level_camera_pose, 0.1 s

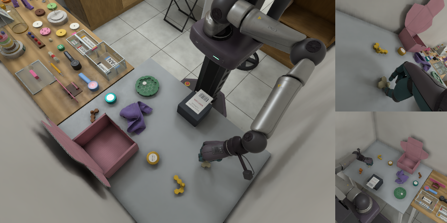R 197 792 158, 0 100 0, -100 0 -4, 10, tips 15 29 124, 16 64 125, 6 44 74, -10 40 66, -22 39 59. Base. Camera 823, 3 90 43, 100 -4 0
R549698289500600500400500496010t500500500i500500500m500500500r500500500l500500500 B500500500

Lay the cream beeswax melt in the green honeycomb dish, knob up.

R549699290500600500400500496010i500501500r500500499l501500500
